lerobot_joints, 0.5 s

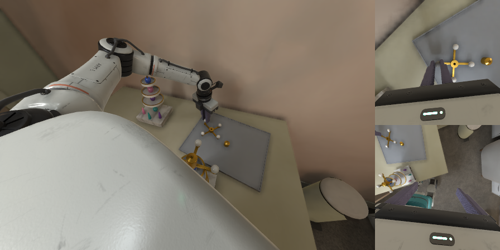R joints 157 38 -115 100 -37 103 -123, 325 -181 474, 0 0 -100, 0 -100 0, 128. L joints 91 52 -113 87 85 -58 31, 550 327 49, 20 -2 -98, -11 -99 0, 17. Torso joints 354. Base. Head 45 49. Camera 125 55 560, 47 46 -75, 70 -71 0
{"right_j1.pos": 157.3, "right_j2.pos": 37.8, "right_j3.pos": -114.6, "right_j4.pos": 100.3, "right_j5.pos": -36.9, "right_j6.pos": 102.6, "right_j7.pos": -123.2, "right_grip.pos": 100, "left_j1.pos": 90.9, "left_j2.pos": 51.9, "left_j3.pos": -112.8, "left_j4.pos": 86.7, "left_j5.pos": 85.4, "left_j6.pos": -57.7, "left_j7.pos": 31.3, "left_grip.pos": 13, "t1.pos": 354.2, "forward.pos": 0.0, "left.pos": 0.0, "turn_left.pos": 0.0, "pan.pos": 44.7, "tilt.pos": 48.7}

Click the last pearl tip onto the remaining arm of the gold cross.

{"right_j1.pos": 157.3, "right_j2.pos": 37.8, "right_j3.pos": -114.6, "right_j4.pos": 100.3, "right_j5.pos": -36.9, "right_j6.pos": 102.6, "right_j7.pos": -123.2, "right_grip.pos": 100, "left_j1.pos": 89.8, "left_j2.pos": 51.3, "left_j3.pos": -112.8, "left_j4.pos": 86.0, "left_j5.pos": 84.9, "left_j6.pos": -56.8, "left_j7.pos": 31.4, "left_grip.pos": 0, "t1.pos": 354.2, "forward.pos": 0.1, "left.pos": 0.0, "turn_left.pos": 0.0, "pan.pos": 44.6, "tilt.pos": 48.7}
